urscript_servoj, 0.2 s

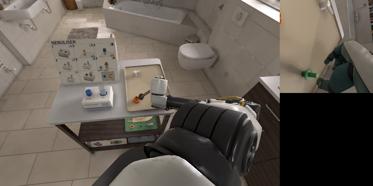R joints -30 53 118 -1 -76 50, 292 -507 87, -23 -40 -89, 89 -45 -2, 22, tips 15 21 124, 15 72 125, 6 43 74, -10 40 66, -21 39 60. Torso joints 455. Base. Head -47 52. Camera 40 -61 700, 42 -45 -79, -73 -68 0
servoj([-0.5307, 0.9219, 2.0607, -0.0101, -1.3255, 0.8808])
rq_move(197)
set_thumb([0.015, 0.021, 0.124])
set_index([0.015, 0.072, 0.125])
set_middle([0.006, 0.043, 0.074])
set_ring([-0.010, 0.040, 0.066])
set_little([-0.021, 0.039, 0.060])
set_torso([0.455])
set_base([0.000, 0.000, 0.0000])
set_head([-0.8203, 0.9061])

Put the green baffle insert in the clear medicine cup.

servoj([-0.6538, 1.0298, 2.0667, -0.0155, -1.2804, 1.0658])
rq_move(196)
set_thumb([0.016, 0.021, 0.124])
set_index([0.015, 0.073, 0.125])
set_base([0.000, 0.000, 0.0003])
